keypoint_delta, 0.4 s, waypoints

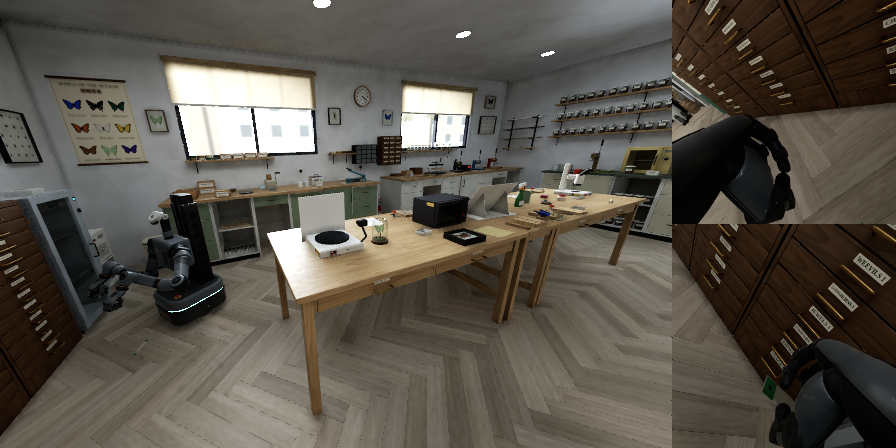R -1735 920 1374, 0 100 -4, -67 -3 -74, 7, tips 18 29 107, 25 61 109, 6 44 70, -13 41 62. L -1482 926 1224, -3 100 -3, 38 4 93, 0, tips 17 -37 108, 24 -53 109, 6 -44 71, -13 -40 63. Base. Camera 1309, -1 30 95, 100 4 0

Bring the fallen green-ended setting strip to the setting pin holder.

R500500500497500497503500503t500501499i500497499m500500499r500500500 L488642548523500511484499494t500515500i502483500m500500504r500500503 B500500500
